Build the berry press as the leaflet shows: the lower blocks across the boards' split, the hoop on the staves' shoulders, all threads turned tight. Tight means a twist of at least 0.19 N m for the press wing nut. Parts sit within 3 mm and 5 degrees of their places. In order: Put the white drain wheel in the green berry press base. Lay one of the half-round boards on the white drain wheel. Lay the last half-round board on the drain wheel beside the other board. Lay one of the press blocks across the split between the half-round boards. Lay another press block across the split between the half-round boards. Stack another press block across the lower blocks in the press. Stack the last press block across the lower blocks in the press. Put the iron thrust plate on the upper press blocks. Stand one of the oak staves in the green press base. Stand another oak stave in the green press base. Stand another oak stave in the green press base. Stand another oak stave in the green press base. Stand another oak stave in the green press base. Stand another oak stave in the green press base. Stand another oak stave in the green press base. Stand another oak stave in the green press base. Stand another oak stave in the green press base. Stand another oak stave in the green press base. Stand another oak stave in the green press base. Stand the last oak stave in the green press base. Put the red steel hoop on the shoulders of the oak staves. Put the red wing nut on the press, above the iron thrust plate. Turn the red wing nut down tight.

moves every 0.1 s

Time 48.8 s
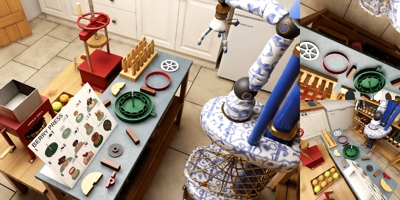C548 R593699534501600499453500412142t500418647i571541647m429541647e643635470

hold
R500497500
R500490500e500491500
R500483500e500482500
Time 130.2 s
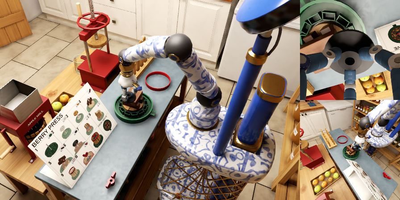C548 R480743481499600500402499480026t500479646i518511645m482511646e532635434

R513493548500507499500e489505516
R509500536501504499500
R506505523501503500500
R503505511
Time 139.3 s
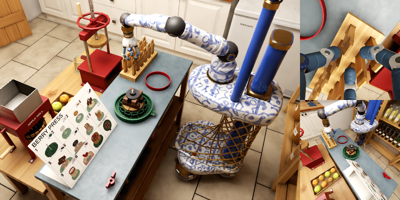C548 R480749564509600496412510546032t500476646i521512646m479512647e537666519

R501502500t500503500i498499500m502499500
R502513499499500500500t500505500i496498500m504498500
R504524499
R503524500499500499500t500505500i496497500m504497500
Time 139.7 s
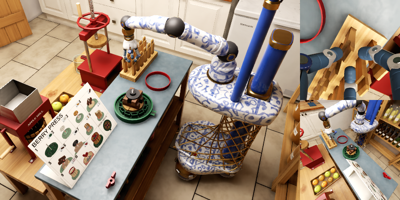C548 R481755564509599495412510546025t500480646i518511646m482511647e536668519

R501517500t500505500i496497500m504497500
R500508500t500505500i496497500m504497500
Rt500505500i496498500m505498500
Rt500505500i496498500m505498500
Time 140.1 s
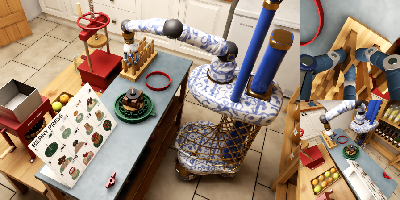C548 R481759564510599494412511546015t500486647i514508647m486508647e535670520

Rt500499500i495497500m501500500
Rt500499500
Rt500502499i499499499m501498499
R500499500t500508497i497498497m506496497
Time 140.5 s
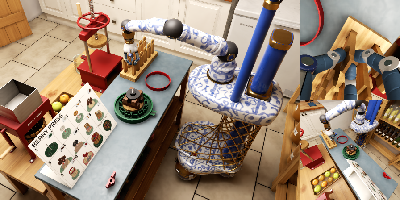C548 R481759564510599494412511546012t500485647i510507647m488508647e535670520

R500498500t500511496i494496496m510494495
R500495500t500511495i491493494m511492494
R501482500i491493494m510492494
R500468499500502500500m507493495e507488497
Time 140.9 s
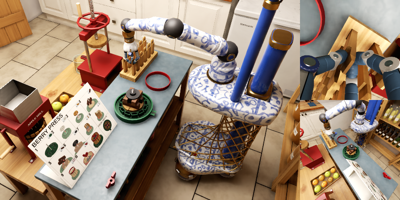C548 R481756564509599494412511546005t500488647i507507645m493507645e536668520

R498459491500512501500i494493496m506493496e507487493
R493458481500523501500
R488469466500532500500
R483483453500538500500
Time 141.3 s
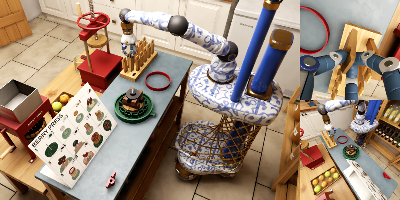C548 R478739555507599492430510571005t500488647i507507645m494507645e540663515

R479496446500542500500
R477502443500546501500e501511469
R477506444499547501500e502514468
R478507443499548501500i495493496m505492496e502515470
